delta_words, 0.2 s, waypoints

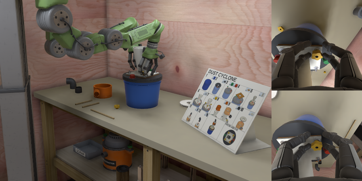R 63 385 1769, -17 98 13, -64 -1 -77, 30, tips 18 -23 146, 18 23 147, -18 24 147, -18 -24 146. L 16 385 1943, 17 98 -12, 61 -1 79, 28, tips 18 22 147, 18 -22 147, -18 -23 147, -18 24 147. Base. Camera 594, 0 27 96, 100 0 0

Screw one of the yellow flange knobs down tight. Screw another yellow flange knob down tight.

R left 3 near 3 cw 14 close 12t500507498i500489497m500489497r500511497 L right 3 away 3 cw 14 close 8t500494498i500510497m500511497r500489497 B500500500
